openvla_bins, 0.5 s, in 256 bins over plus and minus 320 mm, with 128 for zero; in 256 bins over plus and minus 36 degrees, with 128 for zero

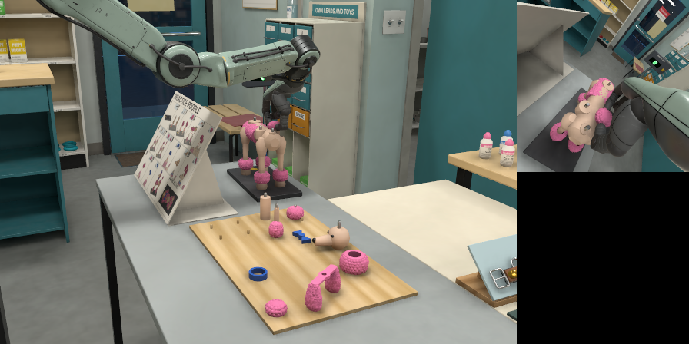R 51 -124 1535, 1 95 31, -40 -28 87, 18, tips 23 31 129, 23 81 129, 8 54 76, -14 51 68. Camera 1327, 0 -95 -32

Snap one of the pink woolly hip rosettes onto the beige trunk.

128 127 128 128 128 128 62 127 121 130 127 136 130 128 128 129 128 128 129
